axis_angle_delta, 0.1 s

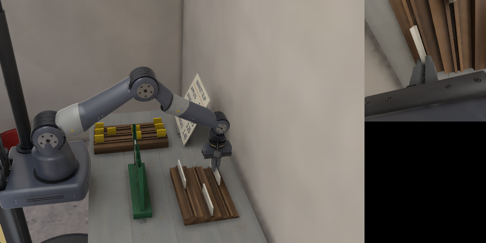R 672 16 67, 0 0 -100, -100 -3 0, 5. Base. Camera 295 -1202 1135, 16 82 -55, 98 -18 2

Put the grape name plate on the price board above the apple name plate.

position: -1.2 0.2 4.9; rotation: 0.00 0.01 -1.00 7.5; gripper: 0.0
base: 0.0 0.0 0.0
